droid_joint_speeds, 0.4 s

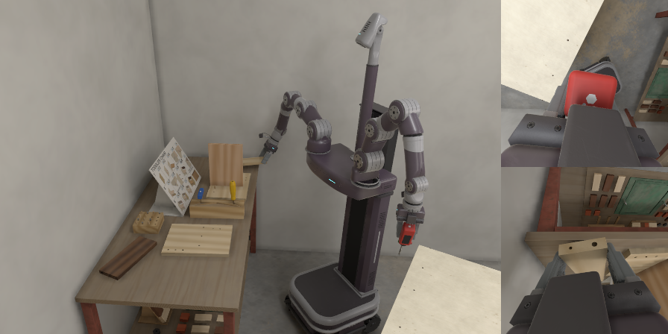R joints 94 66 8 82 63 33 44, 138 -664 813, 48 -13 -87, 25 97 -1, 70. L joints 86 14 20 125 0 21 -35, 82 473 971, 0 1 -100, 77 -64 0, 46. Torso joints 745. Base. Camera 1166 1357 1908, -38 -81 -45, -91 42 0

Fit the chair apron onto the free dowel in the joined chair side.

[0.10, -0.25, -0.05, 0.17, -0.26, 0.14, 0.11, 0.37, 0.00, 0.00, 0.00, 0.00, 0.00, 0.00, 0.00, 0.62, 0.000, 0.000, 0.000, 0.000]
